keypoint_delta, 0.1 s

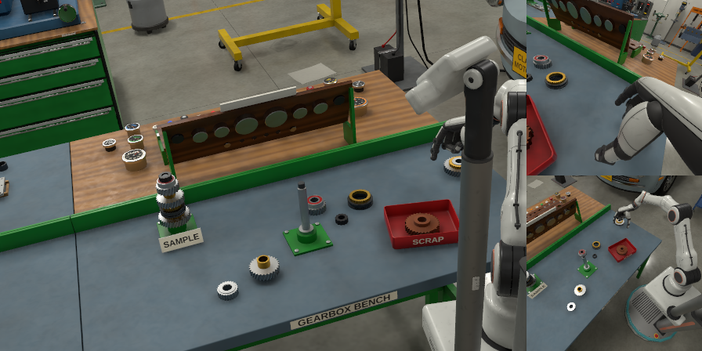R 445 1159 1820, -30 94 -19, -52 1 86, 78, tips 21 -1 177, 22 134 178, 9 62 105, -14 57 94, -30 56 84. Base. Camera 1249, -6 53 85, 99 12 0

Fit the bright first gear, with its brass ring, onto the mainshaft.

R530503541485501511508499513t500500500i500500500m500500499r500500501l500500500 B500500500
